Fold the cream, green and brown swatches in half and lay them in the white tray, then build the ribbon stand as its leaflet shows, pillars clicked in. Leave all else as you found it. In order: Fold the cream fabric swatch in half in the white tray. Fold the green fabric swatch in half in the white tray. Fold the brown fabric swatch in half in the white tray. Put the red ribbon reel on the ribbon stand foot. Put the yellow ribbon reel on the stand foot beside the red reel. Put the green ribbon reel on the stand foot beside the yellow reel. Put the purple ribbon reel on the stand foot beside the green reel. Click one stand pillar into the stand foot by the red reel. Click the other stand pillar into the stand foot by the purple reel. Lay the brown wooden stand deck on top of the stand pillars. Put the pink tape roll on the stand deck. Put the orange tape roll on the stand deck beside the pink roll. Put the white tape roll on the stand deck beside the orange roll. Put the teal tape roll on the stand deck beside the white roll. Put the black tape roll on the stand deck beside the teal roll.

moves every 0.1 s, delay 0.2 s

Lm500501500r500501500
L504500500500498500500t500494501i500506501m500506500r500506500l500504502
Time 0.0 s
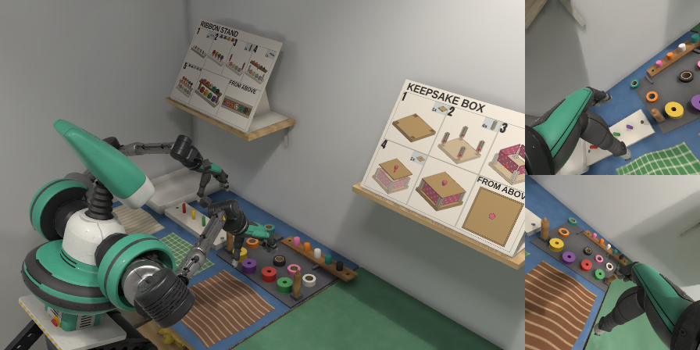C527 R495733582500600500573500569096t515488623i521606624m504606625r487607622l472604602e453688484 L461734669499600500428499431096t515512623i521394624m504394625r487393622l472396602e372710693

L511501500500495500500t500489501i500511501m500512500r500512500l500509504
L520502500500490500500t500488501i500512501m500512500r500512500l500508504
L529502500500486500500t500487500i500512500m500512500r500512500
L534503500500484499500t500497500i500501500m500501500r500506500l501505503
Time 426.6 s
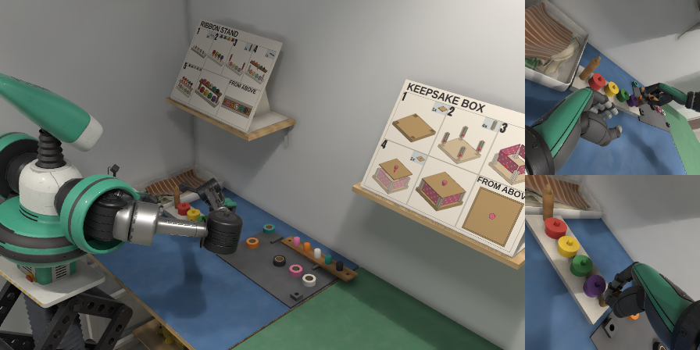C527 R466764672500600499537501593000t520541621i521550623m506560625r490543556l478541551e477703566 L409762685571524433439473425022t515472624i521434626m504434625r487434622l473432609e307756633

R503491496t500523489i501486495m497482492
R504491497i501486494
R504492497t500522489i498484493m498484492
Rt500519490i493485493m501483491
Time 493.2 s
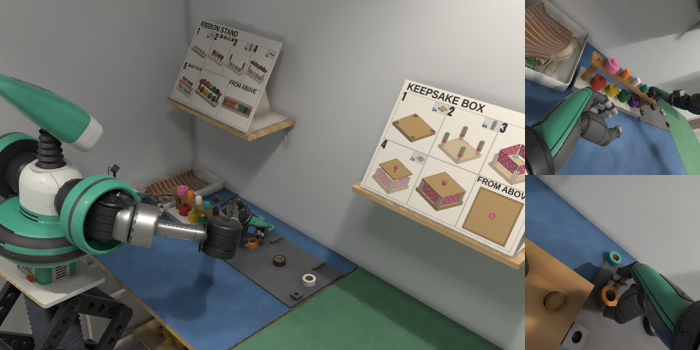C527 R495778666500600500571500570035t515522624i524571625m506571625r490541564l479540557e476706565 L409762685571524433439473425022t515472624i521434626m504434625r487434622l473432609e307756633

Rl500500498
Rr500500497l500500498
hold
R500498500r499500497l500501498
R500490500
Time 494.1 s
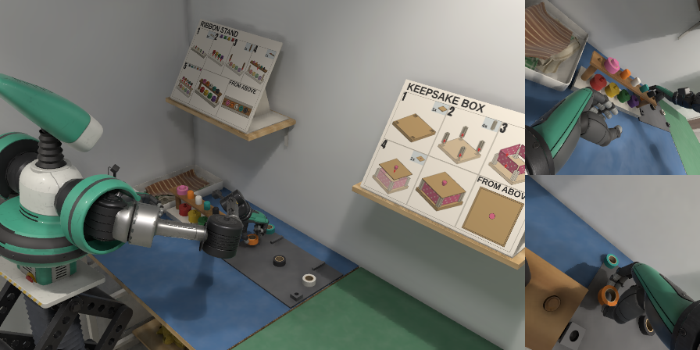C527 R495770666500600500571500571034t515521624i524571625m506570625r490541558l478541552e477703563 L409762685571524433439473425022t515472624i521434626m504434625r487434622l473432609e307756633

R485455487
R476457487r500502499
R473459489
R468469500
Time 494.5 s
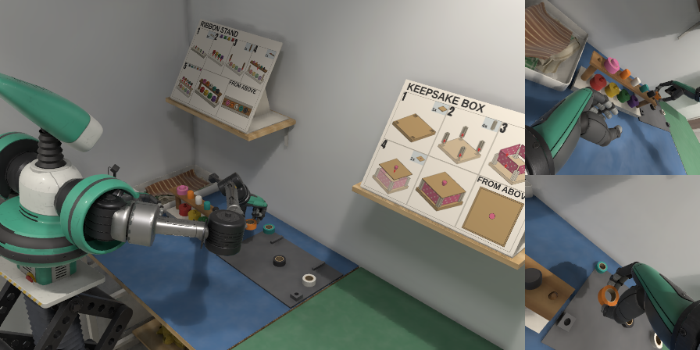C527 R491752661500600501569499572034t515521624i524571625m506570625r490542556l478541551e479696556 L409762685571524433439473425022t515472624i521434626m504434625r487434622l473432609e307756633

R463481513e500494519
R459490525e498497532
R459495530e495500539
R461498534e491502543
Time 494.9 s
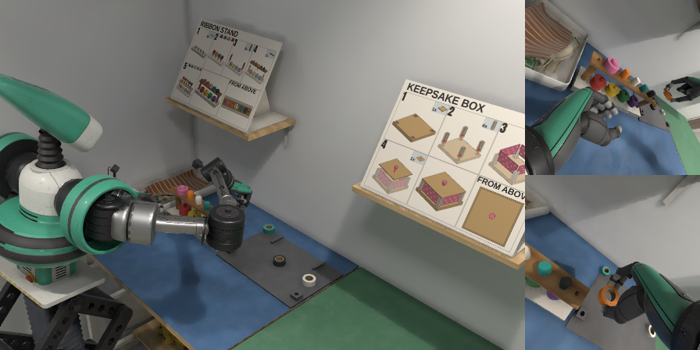C527 R477742664500600501569499572034t515521624i524571625m506570625r490543556l478541551e479693561 L409762684571524433439473425022t515472624i521434626m504434625r487434622l473432609e307756633

R463500536e488502545
R464500538
R464500538500500501500
R464500538
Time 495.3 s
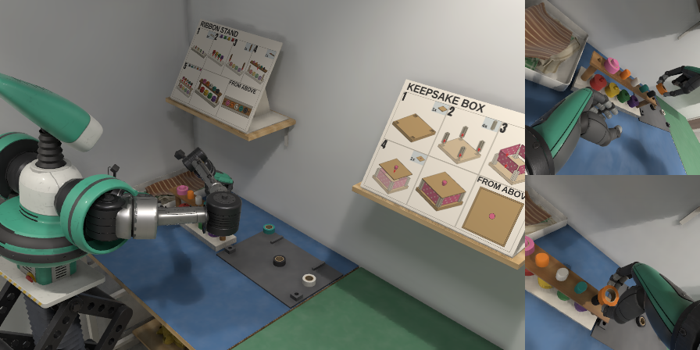C527 R461742679500600500569500572034t515521624i524571625m506570625r490543556l478541551e475694579 L409762685571524433439473425022t515472624i521434626m504434625r487434622l473432609e307756633

R464500538
R464500538e473498541
R466500536
R473505528
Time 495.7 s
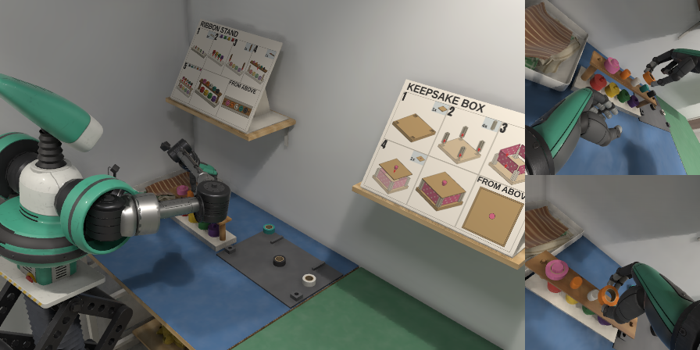C527 R447742694500600500569500572034t515521624i524571625m506570625r490543556l478541551e465695597 L409762685571524433439473425022t515472624i521434626m504434625r487434622l473432609e307756633

R481509519
R491507509500500500500
R497502503
hold
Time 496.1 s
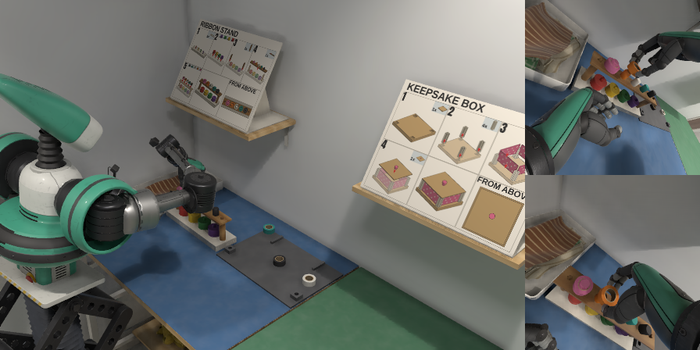C527 R438744703500600500569500572034t515521624i524571625m506570625r490543556l478541551e457696606 L409762685571524433439473425022t515472624i521434626m504434625r487434622l473432609e307756633

hold
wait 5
R501501500501500500500
R501503500
R500504500
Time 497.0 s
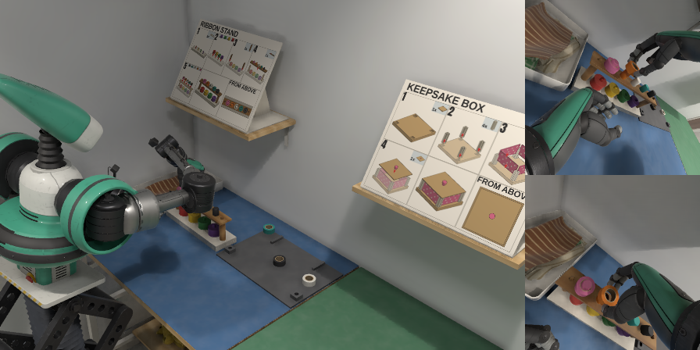C527 R439745703500600500569500572034t515521624i524571625m506570625r490543556l478541551e457696606 L409762685571524433439473425022t515472624i521434626m504434625r487434622l473432609e307756633

R500504500
R500504500
R500504499
R500504499501500500500
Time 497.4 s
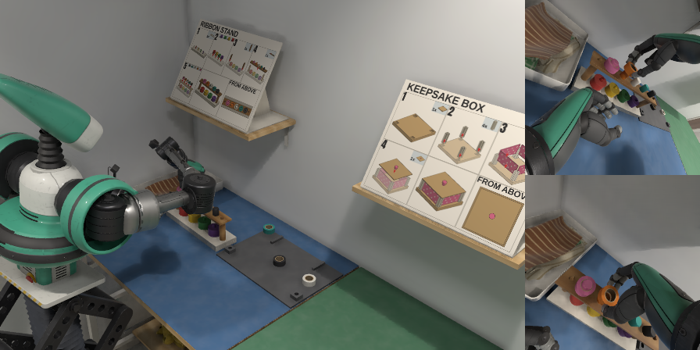C527 R439746703500600501569500572034t515521624i524571625m506570625r490543556l478541551e457697606 L409762685571524433439473425022t515472624i521434626m504434625r487434622l473432609e307756633

R500503500
R500502500
hold
hold
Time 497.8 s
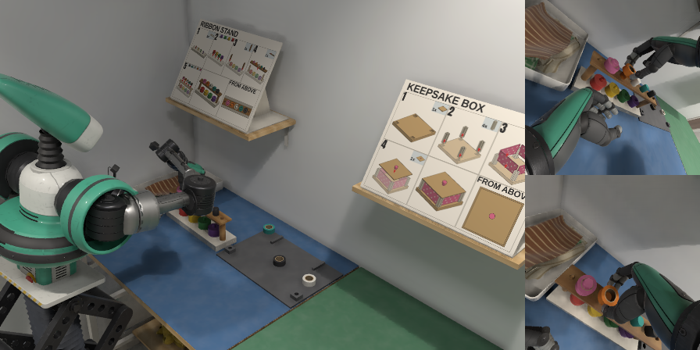C527 R439748703500600502569499572034t515521624i524571625m506570625r490543556l478541551e457698605 L409762685571524433439473425022t515472624i521434626m504434625r487434622l473432609e307756633

hold
R500502500
R500504500
R499508500
R500509500
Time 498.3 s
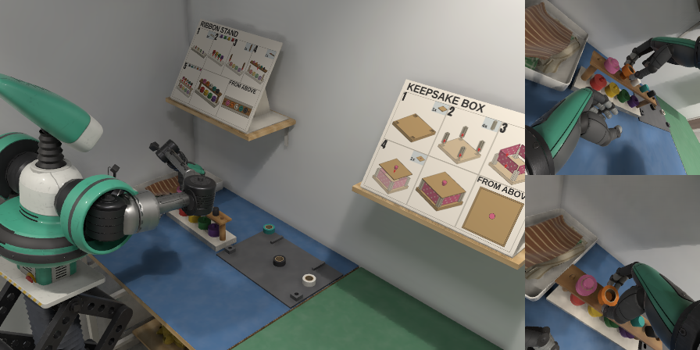C527 R439749703500600502569499572034t515521624i524571625m506570625r490543556l478541551e457698605 L409762685571524433439473425022t515472624i521434626m504434625r487434622l473432609e307756633

R500508499
R500506499
hold
R500501500
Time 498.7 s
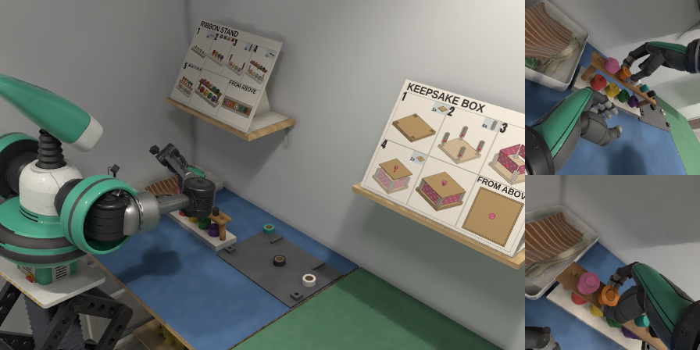C527 R439752703500600502569499572034t515521624i524571625m506570625r490543556l478541551e457700605 L409762685571524433439473425022t515472624i521434626m504434625r487434622l473432609e307756633

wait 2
Rt500509498i499495499m500496499
Rt501500500i500499500m500499500
Rt500499500i500501500m500501500
R500500500t500499500i500502500m500502500
Rt500499500i500503500m500503500
Rt500498500i500503500m500503500
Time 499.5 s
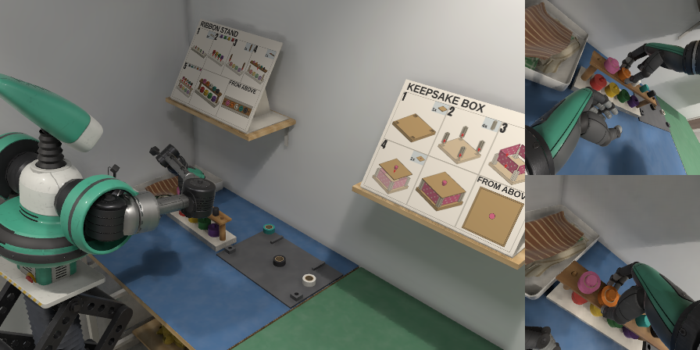C527 R439752703500600502569499572038t515519625i524572625m506571625r490543556l478541551e456700605 L409762685571524433439473425022t515472624i521434626m504434625r487434622l473432609e307756633

Rt500494500i500507500m500507500r500498504l500500502
Rr500499504l500499503
Rm500505500r500498507l501497504
Rt500499500l501498505
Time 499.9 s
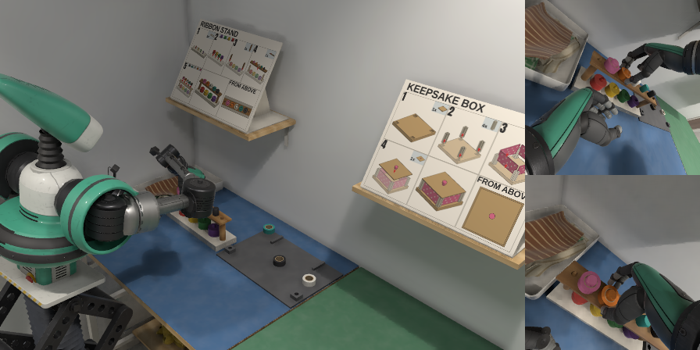C527 R439752703500600502569499572047t515515625i524577625m506577625r490542558l478541552e456700605 L409762685571524433439473425022t515472624i521434626m504434625r487434622l473432609e307756633

Rr500500504l500500503
Rr500500502l500500503
Rr500500502
hold
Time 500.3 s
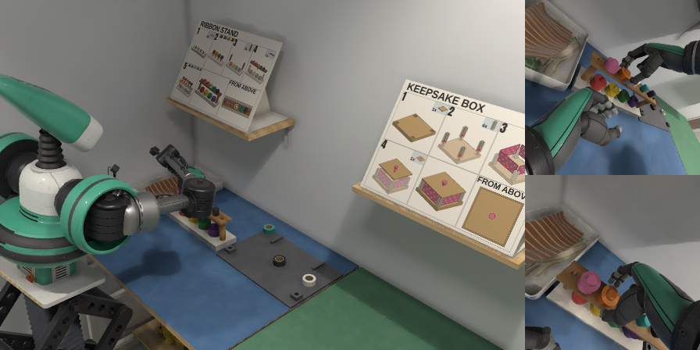C527 R439752703500600502569499572052t515513624i524580625m506580625r490541564l478539557e456700605 L409762685571524433439473425022t515472624i521434626m504434625r487434622l473432609e307756633

Rl501500501
Rr500499501
Rl500500501
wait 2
R500489500499500500500t500498500i500503500m500502500
R501479498e503487500
R509475490i500502500
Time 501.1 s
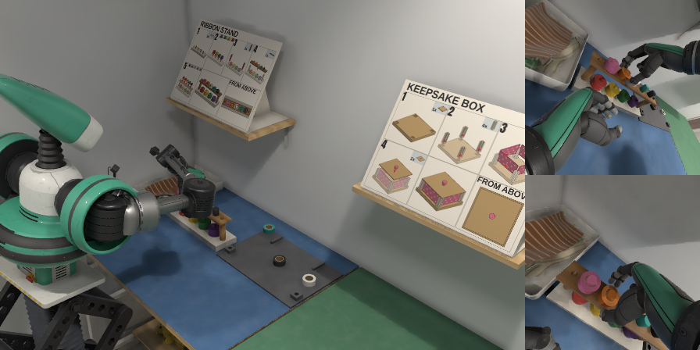C527 R439752703500600501569499572052t515513624i524580625m506580625r490540566l478539560e456700605 L409762685571524433439473425022t515472624i521434626m504434625r487434622l473432609e307756633

R519480480
R529489471499500500500
R535495465
R537499462e528498459
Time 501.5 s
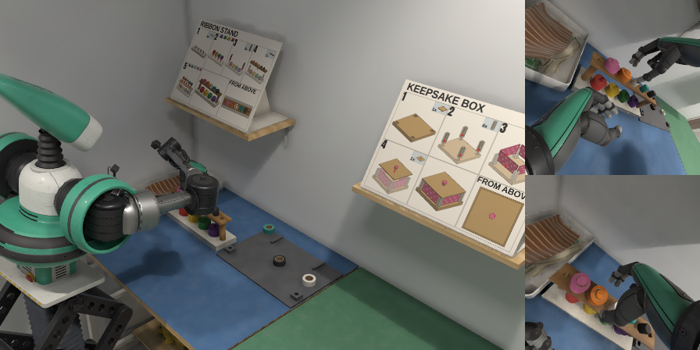C527 R443744698500600501569499572056t515511624i524582625m506582625r490540566l478539560e463696599 L409762685571524433439473425022t515472624i521434626m504434625r487434622l473432609e307756633

R536499462e525497458
R536499462e522496457
R536500462e518498457
R537500462500500500500e515497455
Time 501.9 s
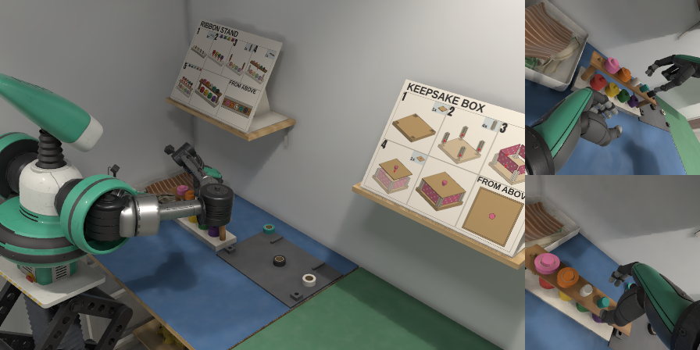C527 R458743683500600500569500572056t515511624i524582625m506582625r490540566l478539560e474695581 L409762685571524433439473425022t515472624i521434626m504434625r487434622l473432609e307756633

R537500462e512497455
R537502463e509497456
R537505465e506498459
R539507467e503498462
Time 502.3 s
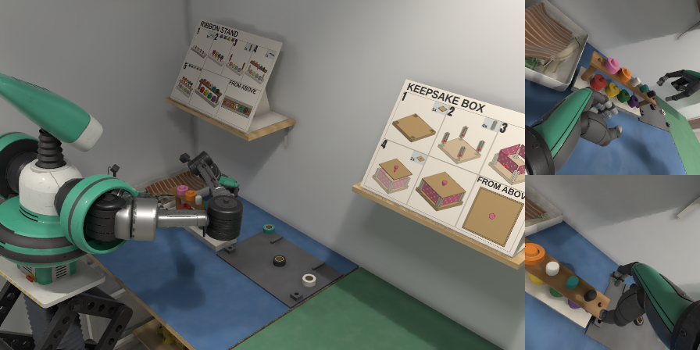C527 R473743667500600501569500572056t515511624i524582625m506582625r490540566l478539560e479694563 L409762685571524433439473425022t515472624i521434626m504434625r487434622l473432609e307756633

R540511468500501499500e501499465
R541512469e499499467
R541513469e498499470
R541513469500501500500e497498472
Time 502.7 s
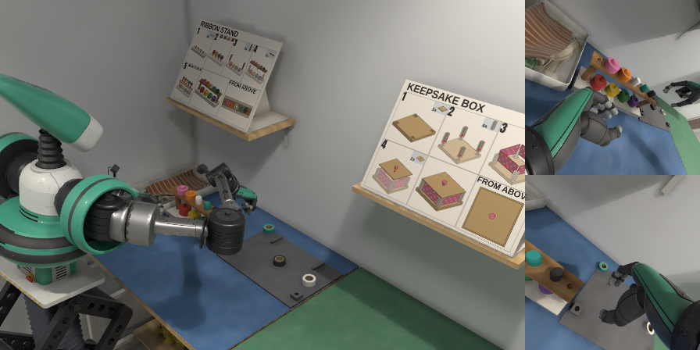C527 R489747654500600500569499572056t515511624i524582625m506582625r490540566l478539560e479693548 L409762685571524433439473425022t515472624i521434626m504434625r487434622l473432609e307756633

R540514469
R541512470500501500500
R541513469
R541513469500501499500
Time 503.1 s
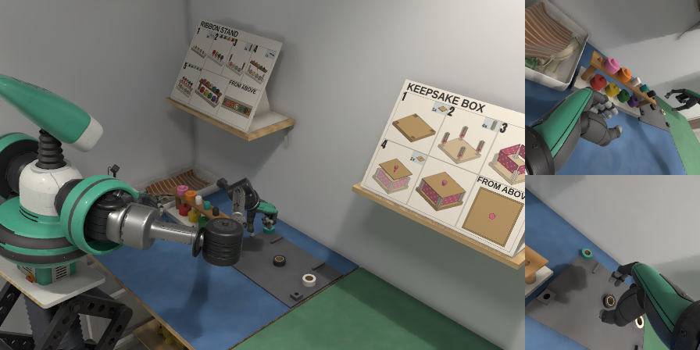C527 R505753641500600500570500572056t515511624i524582625m506582625r490540566l478539560e478693538 L409762685571524433439473425022t515472624i521434626m504434625r487434622l473432609e307756633

R541513469
R540512470500501499500
R540514470
R538520471500501500500
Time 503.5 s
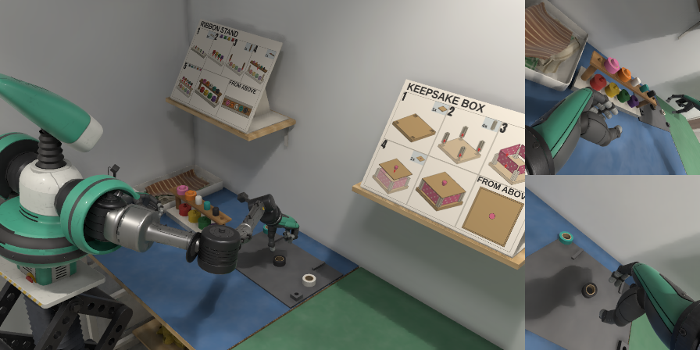C527 R522758629500600500570500571056t515511624i524582625m506582625r490540566l478539560e476693531 L409762685571524433439473425022t515472624i521434626m504434625r487434622l473432609e307756633

R534526475
R526525481
R518520487
R510510493500501499500e500500502
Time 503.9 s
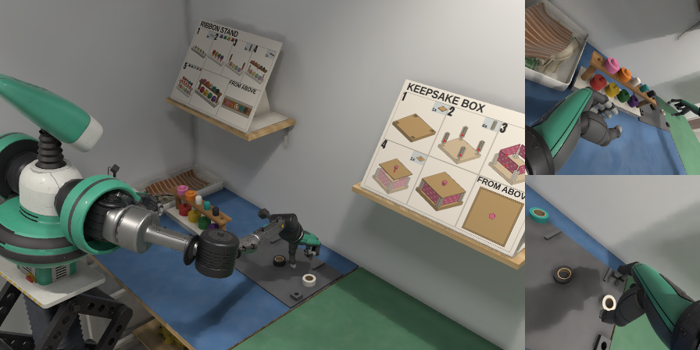C527 R536767618499600500571500571056t515511624i524582625m506582625r490540566l478539560e476695531 L409762685571524433439473425022t515472624i521434626m504434625r487434622l473432609e307756633

R503504497e501498502
hold
hold
hold
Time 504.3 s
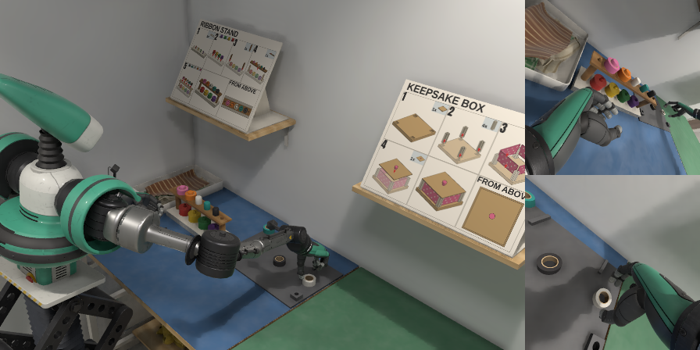C527 R540771615500600500571500570056t515511624i524582625m506582625r490540566l478539560e476695532 L409762685571524433439473425022t515472624i521434626m504434625r487434622l473432609e307756633

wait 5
R500503500
R500508501
R499513501
R499515501
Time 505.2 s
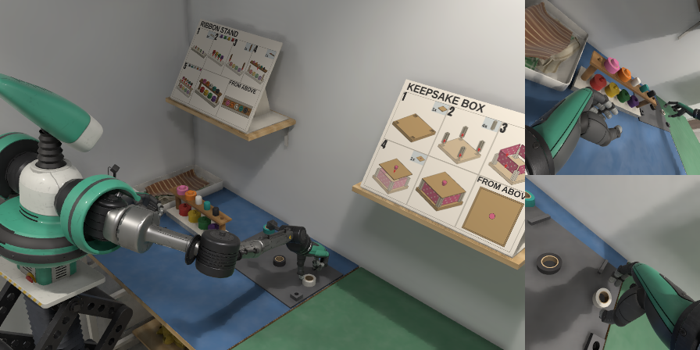C527 R540772615500600500571500570056t515511624i524582625m506582625r490540566l478539560e476696533 L409762685571524433439473425022t515472624i521434626m504434625r487434622l473432609e307756633

R500514500
R500511500
R500506500
hold
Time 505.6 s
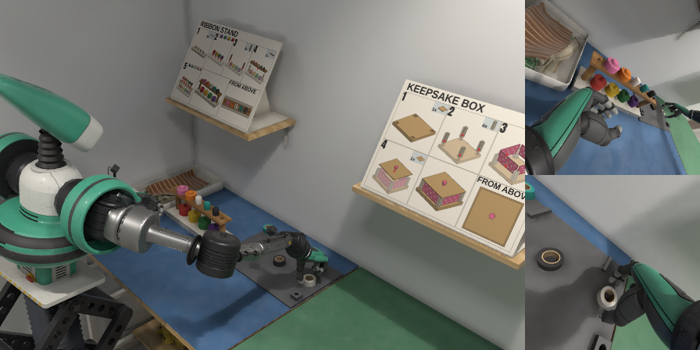C527 R540777616500600500571500570056t515511624i524582625m506582625r490540566l478539560e476698534 L409762685571524433439473425022t515472624i521434626m504434625r487434622l473432609e307756633

hold
hold
Rt500505500i500495500m500495500
hold
Rt500505500i500495500m500495500
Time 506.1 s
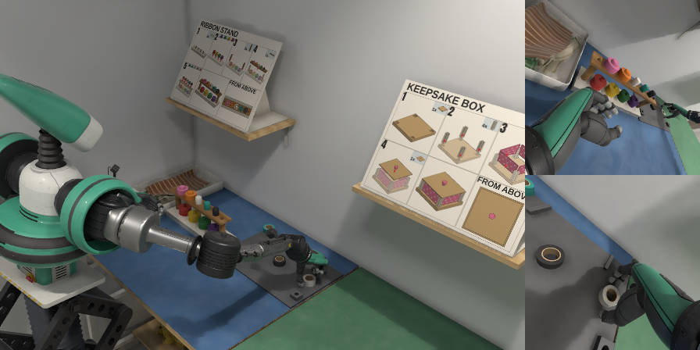C527 R540778616500600500571500570054t515512625i524581625m506581625r490540566l478539560e476698535 L409762685571524433439473425022t515472624i521434626m504434625r487434622l473432609e307756633

Rt500504500i500495500m500495500
Rt500504500i500495500m500495500
Rt500504500i500495500m500495500
Rt500504500i500495500m500495500
